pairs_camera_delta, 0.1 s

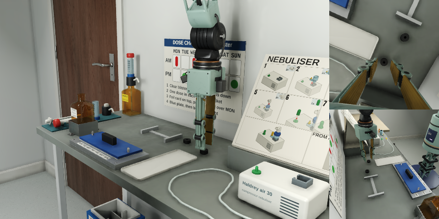R 133 101 1059, 0 97 25, 54 -21 81, 46. Camera 408, 0 -97 -24

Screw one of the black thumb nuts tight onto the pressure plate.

position x=-1 y=+16 z=+4 rotation rx=+0.0 ry=+0.1 rz=-0.2 grip=-6
